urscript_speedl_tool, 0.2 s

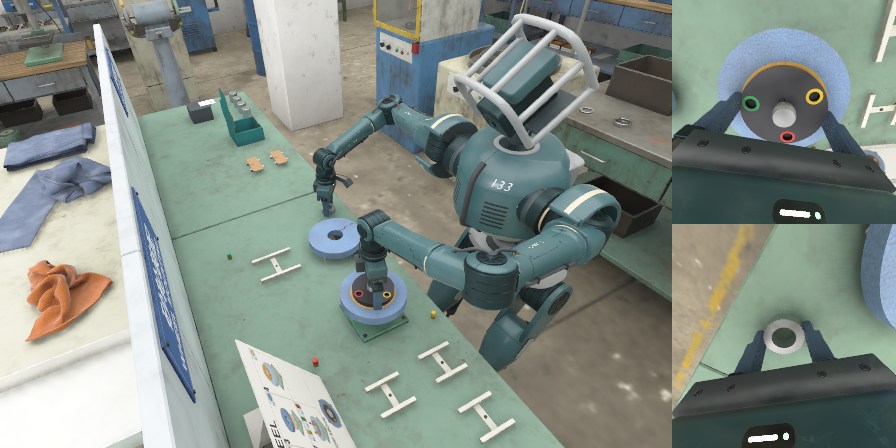R -85 898 1183, -1 100 2, -20 2 -98, 51. L 45 801 708, -1 100 0, 11 0 -99, 109. Base. Camera 912, -4 63 77, 100 6 0

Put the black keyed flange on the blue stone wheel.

speedl(in_tool([0.000, 0.000, 0.000, 0.00, 0.00, 0.00]), a=5) # right
rq_move(162) # right
speedl(in_tool([0.000, 0.000, 0.000, 0.02, 0.00, 0.00]), a=5) # left
rq_move(36) # left
set_base([0.000, 0.000, 0.00])
